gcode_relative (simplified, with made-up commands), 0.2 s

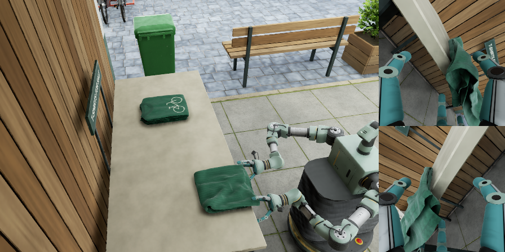R 685 -138 774, 100 -1 -9, -9 0 -100, 134, tips 0 -74 147, 65 38 147, -65 38 147. L 688 120 775, 100 0 -8, 8 0 100, 133, tips 0 74 147, 65 -37 147, -64 -37 147. Base. Camera 1130 927 2117, -11 -75 -65, -98 17 -4

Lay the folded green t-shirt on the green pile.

T1 G91 G1 X0.0 Y0.0 Z0.0 A0.0 B0.0 C0.0 S133.1
T2 G91 G1 X0.7 Y-0.1 Z0.4 A0.0 B0.0 C0.0 S132.6
